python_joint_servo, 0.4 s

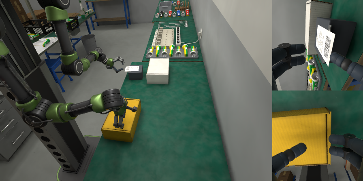R joints -8 -2 108 40 -98 111, 428 -97 135, -7 0 -100, -4 -100 0, 37, tips 0 -28 129, 12 26 131, -12 26 131. L joints 88 -16 100 35 -81 -88, 289 503 106, 96 7 -26, -26 -2 -96, 40, tips 0 29 129, 12 -28 130, -12 -28 131. Torso joints 718. Base. Camera 669 -631 796, -20 75 -63, 98 17 -11
right.servo_j([-0.144, -0.038, 1.878, 0.706, -1.710, 1.930])
right.gripper.move(0.037)
right.move_thumb(0.000, -0.028, 0.129)
right.move_index(0.012, 0.026, 0.131)
right.move_middle(-0.012, 0.026, 0.131)
left.servo_j([1.528, -0.279, 1.739, 0.610, -1.418, -1.539])
left.gripper.move(0.040)
left.move_thumb(0.000, 0.029, 0.129)
left.move_index(0.012, -0.028, 0.130)
left.move_middle(-0.012, -0.028, 0.131)
torso.move(0.718)
base.move(0.000, 0.000, 0.000)

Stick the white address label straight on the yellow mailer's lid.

right.move_index(0.012, 0.026, 0.130)
right.move_middle(-0.012, 0.026, 0.130)
left.servo_j([1.459, -0.254, 1.626, 0.619, -1.299, -1.532])
left.gripper.move(0.024)
left.move_thumb(0.000, 0.021, 0.129)
left.move_index(0.012, -0.019, 0.130)
left.move_middle(-0.012, -0.019, 0.131)
